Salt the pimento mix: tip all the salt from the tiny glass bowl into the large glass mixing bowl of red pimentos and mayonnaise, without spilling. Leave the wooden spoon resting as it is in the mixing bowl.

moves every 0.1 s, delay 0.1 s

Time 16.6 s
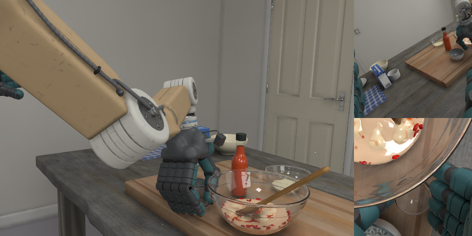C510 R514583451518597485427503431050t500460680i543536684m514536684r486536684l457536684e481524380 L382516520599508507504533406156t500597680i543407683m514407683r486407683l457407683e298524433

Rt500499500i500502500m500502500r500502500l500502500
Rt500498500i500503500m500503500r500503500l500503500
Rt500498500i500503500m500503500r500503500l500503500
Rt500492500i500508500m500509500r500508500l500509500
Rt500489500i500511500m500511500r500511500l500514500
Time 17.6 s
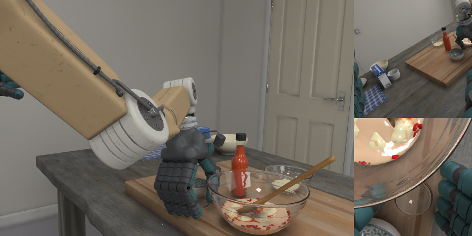C510 R514584450518597485427503431074t500449680i543549683m514549683r486549683l457549683e481525380 L382516520599508507504533406156t500597680i543407683m514407683r486407683l457407683e298524433

R497487501501500500500
R496478502503500501500
R494470502504499501500
R493464502505499502500
R492458503507499503500
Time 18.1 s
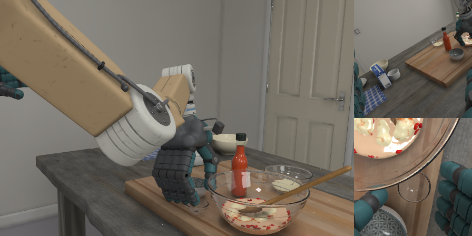C510 R512572452517598491428506431074t500448680i543549683m514549683r486549683l457549683e485521378 L382516520599508507504533406156t500597680i543407683m514407683r486407683l457407683e298524433

R492456503508499503500
R492458503508499503500
R493462503507499503500
R494469502506499503500
R495477501504500502500
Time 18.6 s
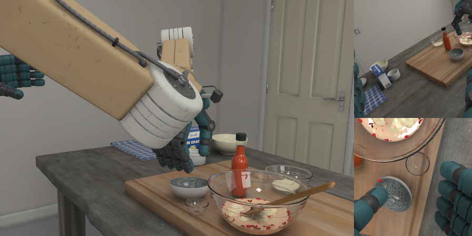C510 R509552455513599505429512431074t500448680i543549683m514549683r486549683l457549683e494512373 L382516520599508507504533406156t500597680i543407683m514407683r486407683l457407683e298523433

R497487500502500501500
hold
hold
hold
hold
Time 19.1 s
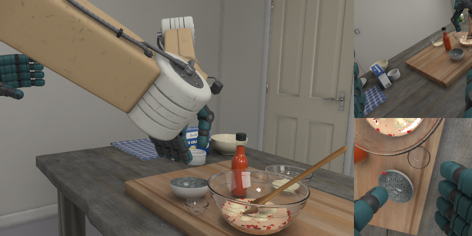C510 R508549455512599507429513431074t500448680i543549683m514549683r486549683l457549683e496510373 L382516520599508507504533406156t500597680i543407683m514407683r486407683l457407683e298524433

hold
hold
hold
hold
hold
